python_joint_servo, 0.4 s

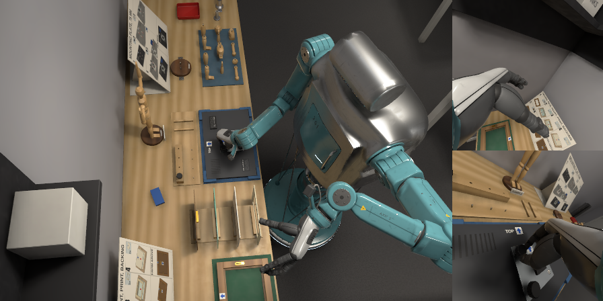R joints 5 7 -24 101 -30 -100 88, 378 -242 52, -1 0 -100, 36 -93 0, 3, tips 11 34 123, 16 60 125, 6 44 63. L joints -16 120 45 125 65 -72 156, 509 309 609, 79 -37 -49, -37 -92 11, 96, tips 15 12 123, 21 -106 124, 4 -106 125. Torso joints 392. Base. Camera 705 472 1591, -19 -40 -90, -92 38 3
right.servo_j([0.082, 0.131, -0.427, 1.771, -0.525, -1.750, 1.530])
right.gripper.move(0.003)
right.move_thumb(0.011, 0.034, 0.123)
right.move_index(0.016, 0.060, 0.125)
right.move_middle(0.006, 0.044, 0.063)
left.servo_j([-0.279, 2.095, 0.791, 2.180, 1.127, -1.250, 2.720])
left.gripper.move(0.096)
left.move_thumb(0.015, 0.012, 0.123)
left.move_index(0.021, -0.106, 0.124)
left.move_middle(0.004, -0.106, 0.125)
torso.move(0.392)
base.move(0.000, 0.000, 0.000)

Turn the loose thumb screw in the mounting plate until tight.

right.servo_j([0.086, 0.127, -0.425, 1.765, -0.526, -1.752, 1.532])
right.gripper.move(0.000)
right.move_thumb(0.026, 0.062, 0.110)
right.move_index(0.021, 0.034, 0.112)
right.move_middle(0.006, 0.045, 0.063)
left.servo_j([-0.283, 2.097, 0.790, 2.176, 1.126, -1.247, 2.720])
